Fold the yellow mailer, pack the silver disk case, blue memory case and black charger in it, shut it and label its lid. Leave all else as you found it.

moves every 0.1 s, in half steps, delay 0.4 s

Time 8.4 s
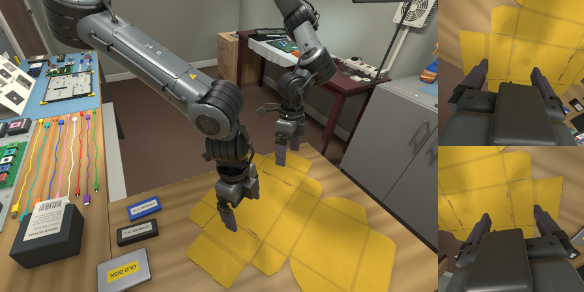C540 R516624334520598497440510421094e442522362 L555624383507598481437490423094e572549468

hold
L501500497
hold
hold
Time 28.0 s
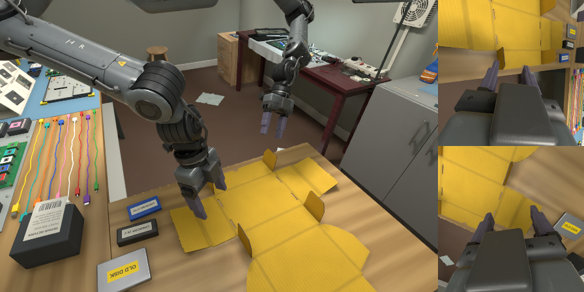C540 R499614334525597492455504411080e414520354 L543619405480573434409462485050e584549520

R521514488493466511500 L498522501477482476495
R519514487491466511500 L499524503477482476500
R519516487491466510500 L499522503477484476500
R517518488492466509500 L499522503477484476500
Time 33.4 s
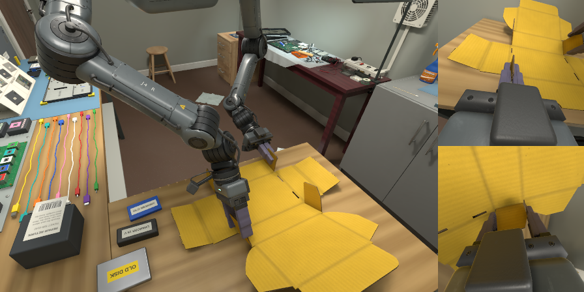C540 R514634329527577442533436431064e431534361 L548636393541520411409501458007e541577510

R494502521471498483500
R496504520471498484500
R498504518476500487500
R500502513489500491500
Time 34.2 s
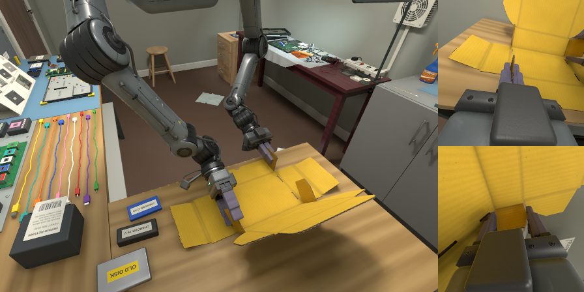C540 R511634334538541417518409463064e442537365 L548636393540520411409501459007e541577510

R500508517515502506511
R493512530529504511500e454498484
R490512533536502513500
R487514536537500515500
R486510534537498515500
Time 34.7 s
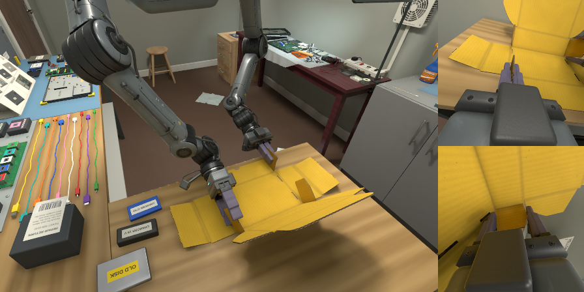C540 R511634334538541417518409463063e442537366 L548636393540520411409501459007e541577510

R489502525537496515500
R489502523537498517500
R488502521536498517500
R488502521536498517500
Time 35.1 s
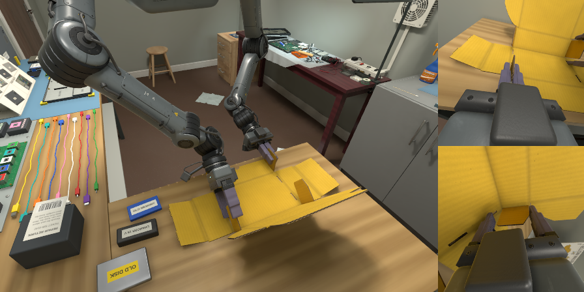C540 R510635339531561427524421443076e431537363 L548636393540520411409501459007e541577510

R488502519536500517500e509512508
R488504519536500517500e523504505
R487504517537498517500
R486504520538498519500
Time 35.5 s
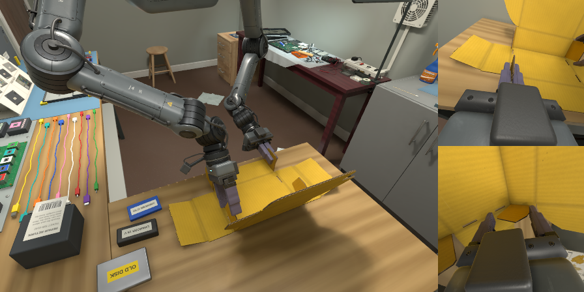C540 R508633343524581446532441426076e421541364 L548636393540520411409501459007e541577510

R486504520538500519500
R489504517538500519500
R488504515538500519500
R488504515538500519500
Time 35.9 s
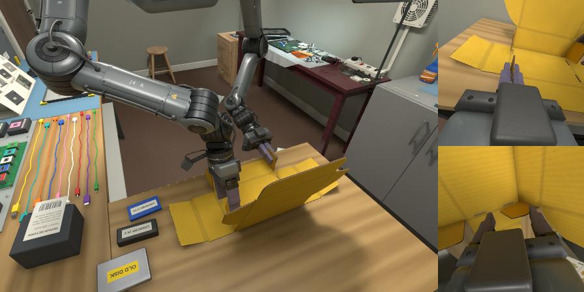C540 R507631346515593468537464414075e424542365 L548636393540520411409501459007e541577510

R488506515537500517500e572476505
R490506514537500517500e582468510
R491506511536500517500e595468524
R492508507525500511500
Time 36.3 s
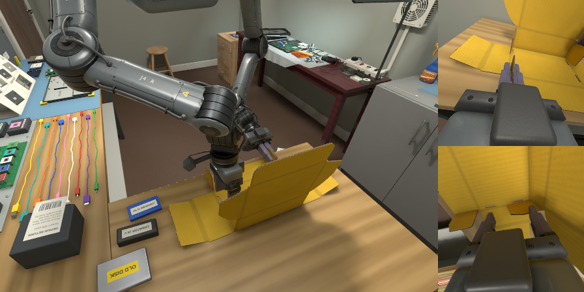C540 R506629349503600493540492409074e434540365 L548636393540520411409500459007e541577510

R492512507
R491514510
R491514510506500504500
hold
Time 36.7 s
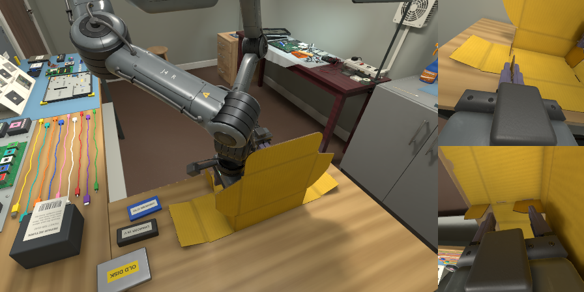C540 R505628351492598517540519410073e449533366 L547636393540520411409500459007e541577510

hold
L505500496513502506500
L510498492525506512500
L512498492530504515500
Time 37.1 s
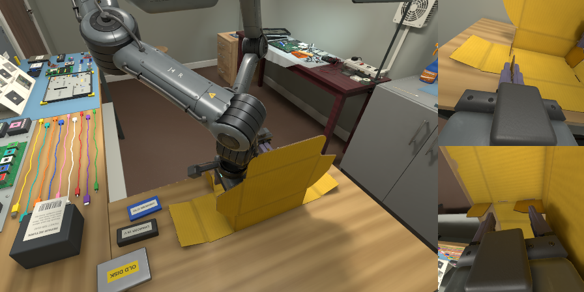C540 R505627351491598520539521411074e452532367 L548636393540520411409500459007e541577510

L508498493532500514500e538488500
L506500492534498514500
L506502492534500514500
L505502490534500514500
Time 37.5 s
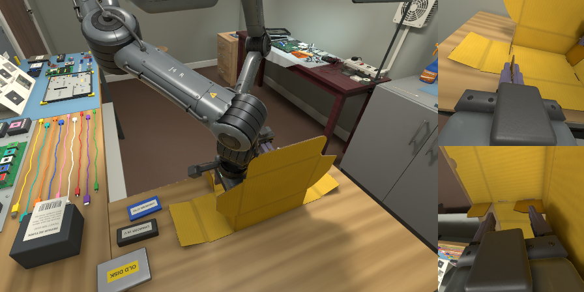C540 R505627351491598520539522411073e452532367 L549636391535533413407499462007e549574513

L505502490534500514500
L505504490534500514500
L505504490534498514500
L505506490534498514500
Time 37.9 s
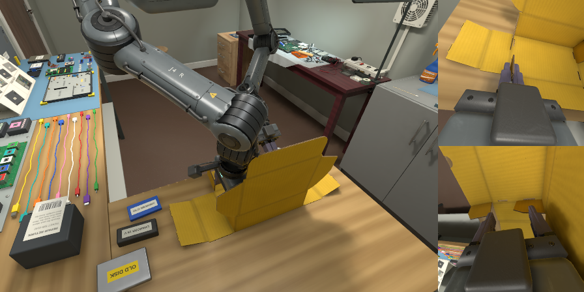C540 R505627351491598520539521411074e452532367 L550636389530558424407499462007e554573510

L505506490534498514500
L505508490534498514500
L505508490532498514500
L504510492532498514500
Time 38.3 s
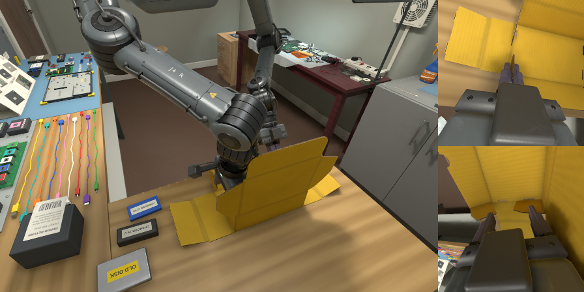C540 R505627351491598520539521411074e452532367 L551636387524578442407500462007e554573504

L502510493534498514500
L502512493534498514500
L502514493534498514500
L502514495534498514500
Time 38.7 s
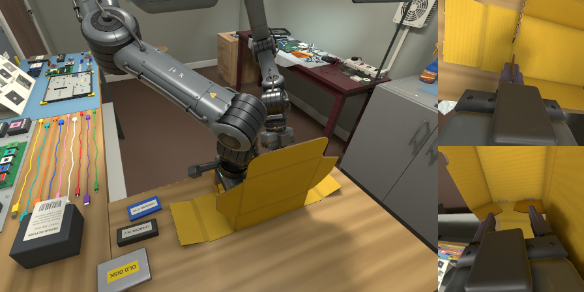C540 R505627351491598520539521411074e452532367 L552637384516590460407500462007e547576496

L501516496534498514500
L502520493534500514500
L501524491530500513500
L501520496517498507500
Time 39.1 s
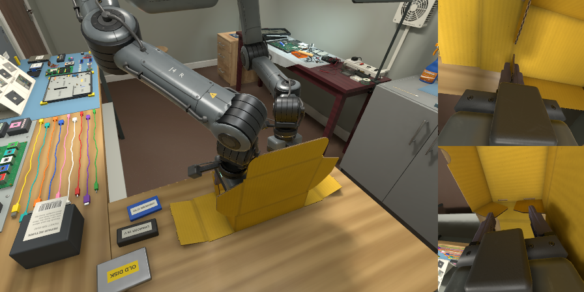C540 R505627351491598520539522411074e452532367 L553639382506599485408500462007e536576478

L498512501505498502500
hold
hold
R491518505493502498500
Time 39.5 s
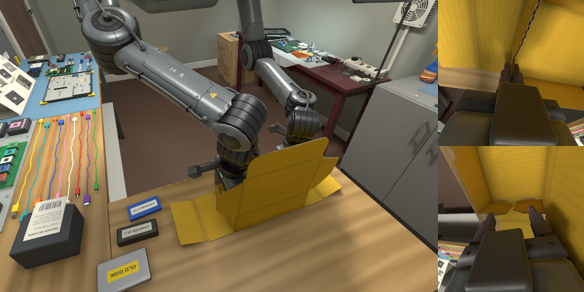C540 R505627351491598520539522411073e452532367 L554642380494599512408500462007e536568457

R491522503480502492500e438512479
R491524503477502489500e440512480
R492522501478504491493e452512489
R492518503488504496500
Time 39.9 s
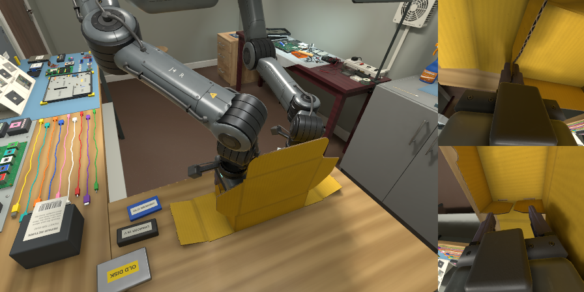C540 R505627351491598518539520410073e448533366 L554642380494599513408500461007e536568457

R491518505
hold
hold
hold
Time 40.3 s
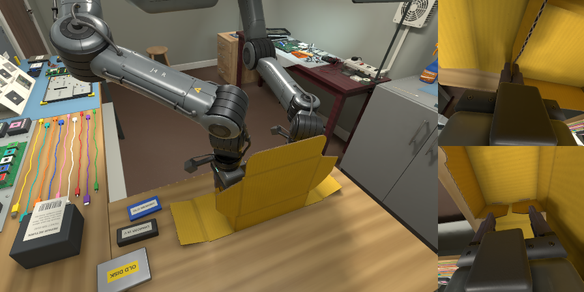C540 R505629350500600501539501408075e438534363 L554642380494599513408500461007e537568457

R495514504500500500497
hold
R494514502
hold
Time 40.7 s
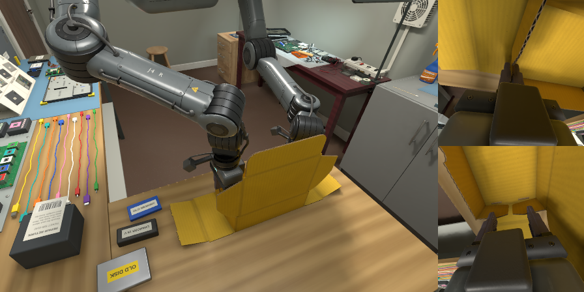C540 R505629351500600500538500408067e437534363 L554642380494599514408500461007e537567456

hold
L498506501497500499518
hold
hold
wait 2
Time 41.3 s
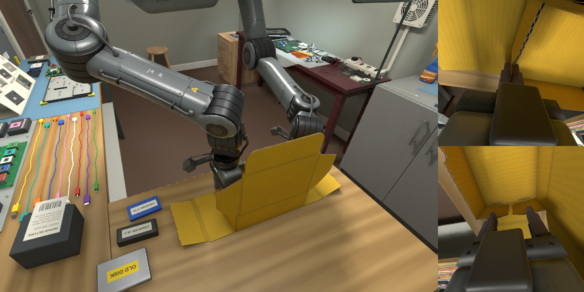C540 R505629351500600501538501408065e437534363 L554642380494599514408500461007e537567456

hold
L501476502501502502496
L506430504508502504500
L516414503504502501493
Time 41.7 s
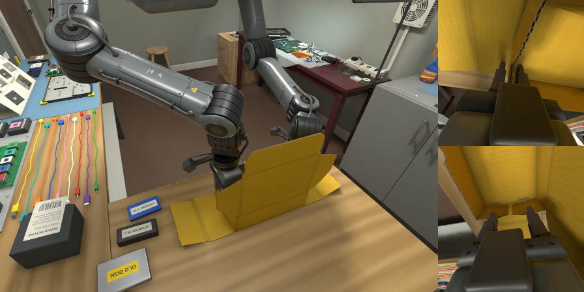C540 R505629350501600500538500408064e437534363 L554643380494599513408500461025e537568457

L528432503494502496500
L538460506485500488500
R493514504501500502500 L544482504477500482500
L543494502470500481496
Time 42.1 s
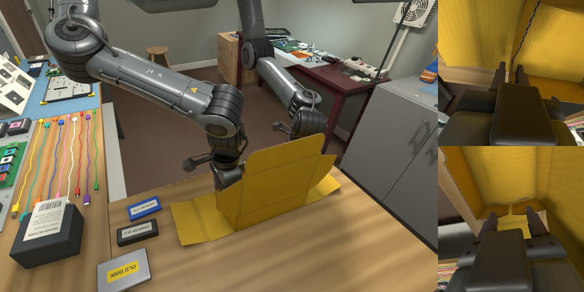C540 R505629350501600500538500408064e437534363 L555636380493599515408499462025e535568456

L545496502468498479500
L547496503468498479500
L547494503468498479500e556508572
L546494503468498481497
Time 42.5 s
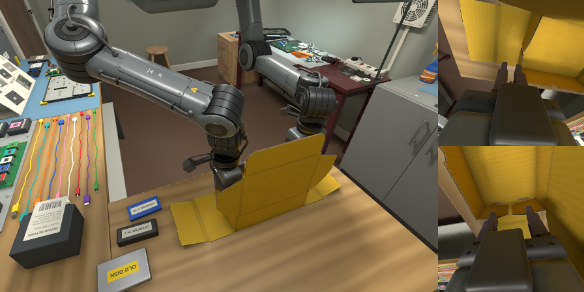C540 R505629350501600500538499408064e437535363 L563625380501600504407503463018e535571462

L545494502468498481500
L545496502468500479500
L546496503469500479500
L541502507473502490500
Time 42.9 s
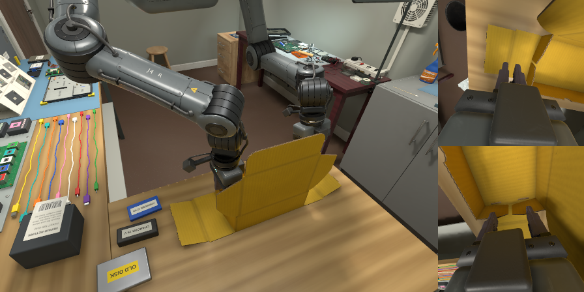C540 R505629350501600500538499408064e437534363 L574623380519595477409509459011e548574482

L535512509479510507500
L532520512486516520503
L530526515492520526500
L527530516493520530497e514492487
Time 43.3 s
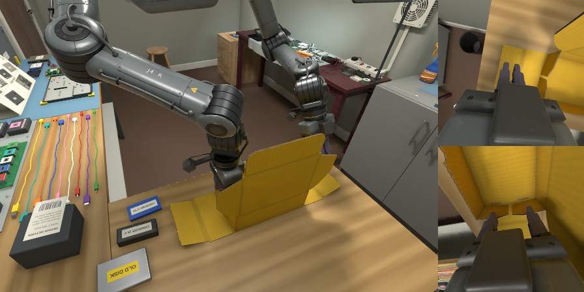C540 R505629350501600500538499408064e437534363 L585622381533583456411512457011e562570496

L527530516494520532500
L525530517494522532495
L522530516492522532500
L515542512494518525497
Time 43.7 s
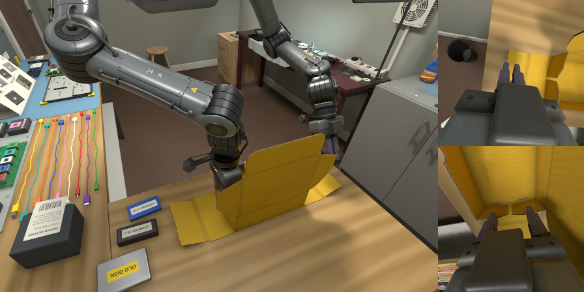C540 R505629350501600500538499408064e437534363 L591626383517582445406497466011e562570498

L504562507497510516500
L495562504499506509497
L497532503
L501508504500500500500
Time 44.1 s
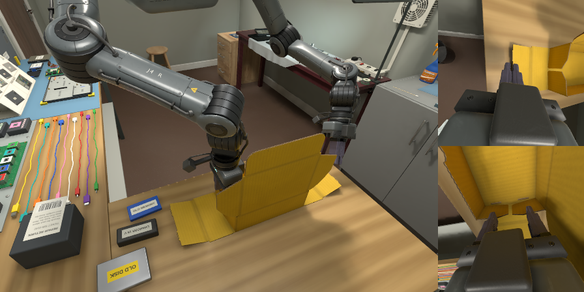C540 R505629350501600500538499408064e437534363 L598634386485579440406469484005e570564489

L499502504
hold
hold
hold
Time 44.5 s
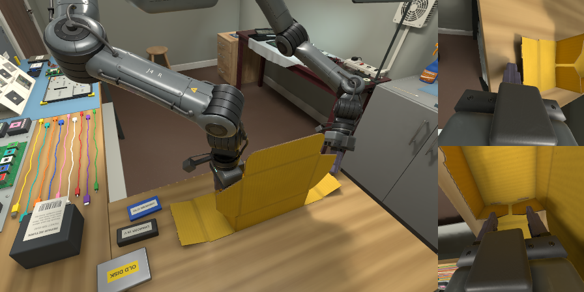C540 R505629350501600500538499408064e437534363 L597643386478577440408464488000e571563483

hold
hold
L499502503
hold
L499502503
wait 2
L489500499
L480500498
L476502498
L478498497500500500510
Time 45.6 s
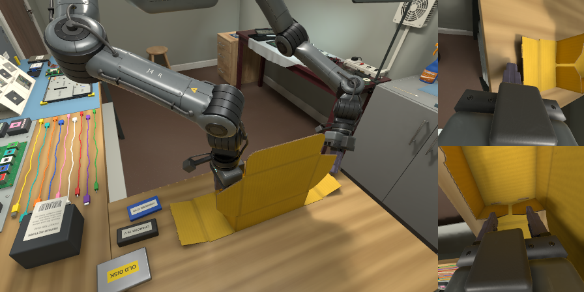C540 R505629350501600500538499408064e437534363 L597644387478577440408464488000e571563483

L484486497501500502500
L488472496499502504531
L488460496499504504500
L483456493498506507534
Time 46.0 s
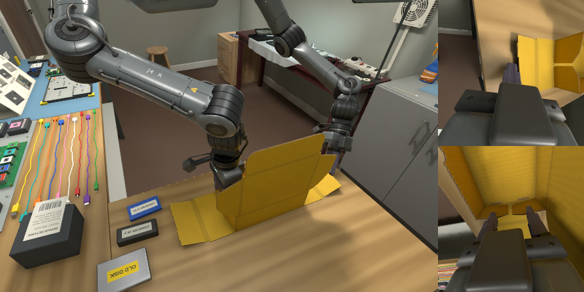C540 R505629350501600500538499408064e437534363 L594644386478577440407464488000e569564485

L475448488497508510500
L461442479496508512516
L443450471495508510500
L430464469496506508500
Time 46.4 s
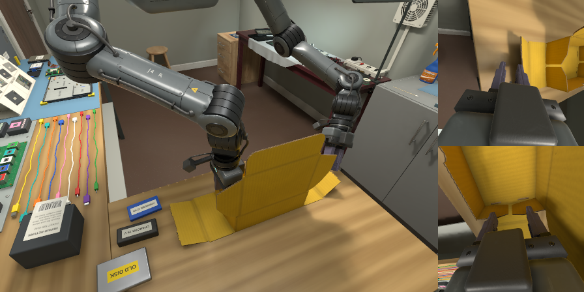C540 R505629350500600499538499408064e437534363 L593637385476576440408462489031e569565486

L424478469
L420490470
L420502470
L422512470
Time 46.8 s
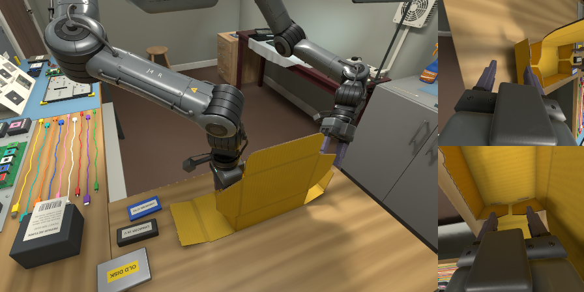C540 R505629350501600499538499408064e437534363 L582624379467572439411455496060e568565484

L424524471
L431534477
L452538502505492490500
L476534523509486478494
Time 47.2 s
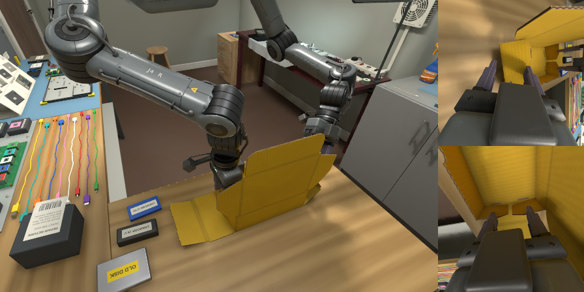C540 R505629350501600499538499408064e437534363 L565623372466571439411454496061e560569483

L491532522511484475500
L500528506510482473489
L505526496512482473500
L506526494512484473492
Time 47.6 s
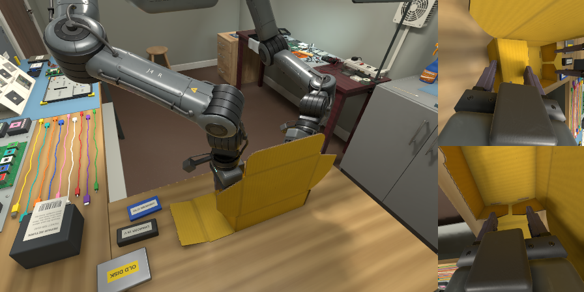C540 R505629350501600500538499408064e437535363 L553628368469573439410456493061e554572483

L509526490510482473500
L509526489509482476490
L514526491508484474487
L514524493506486475490
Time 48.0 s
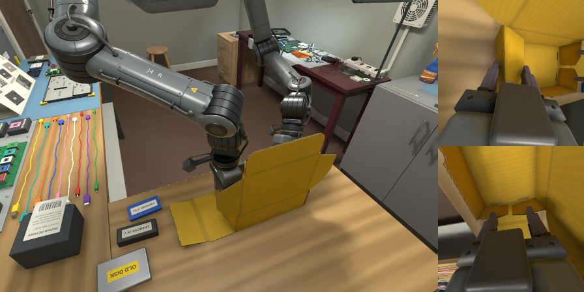C540 R505629350501600500538499408064e437534363 L552634370492582443405476479050e549575488

L519516500504490486490
L516510505501496496490
L515508506499498498490
L511504502499498496490
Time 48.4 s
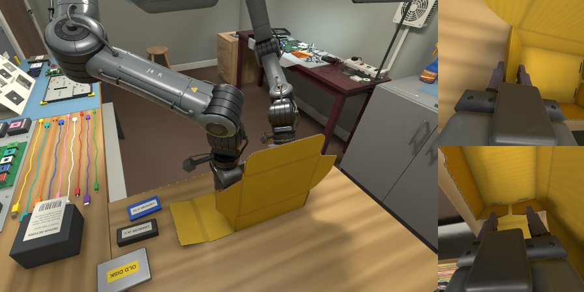C540 R505629350500600500538499408064e437534363 L556639368519584450407500464029e551573483

L509502501501498496491
L507502502501498496492
L507502502501496496493
L507502502501496496493
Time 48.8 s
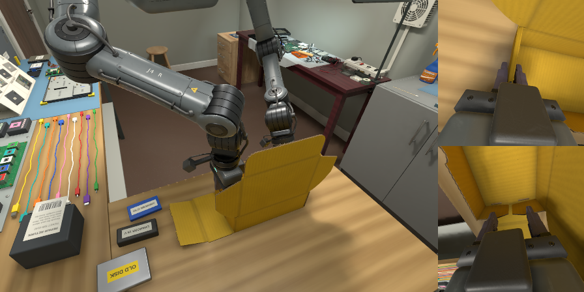C540 R505629350501600500538499408064e437534363 L558640368522584451408502462017e551573484

hold
L507502502
hold
hold
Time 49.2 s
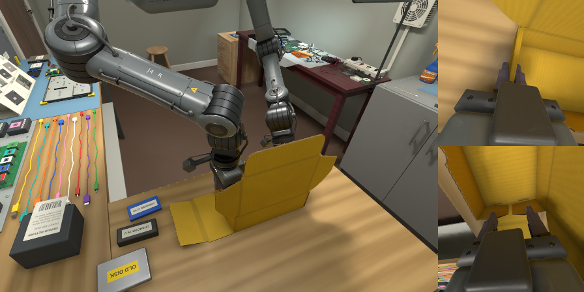C540 R505629350501600500538499408064e437534363 L558641368522584451407502462014e551573484

hold
hold
hold
hold
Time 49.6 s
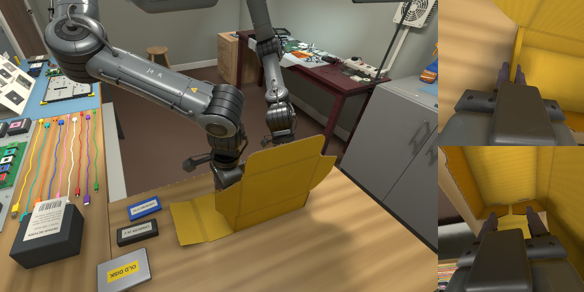C540 R505629350501600500538499408064e437534363 L558641368522584451407502462014e551573484

hold
hold
hold
L507500502
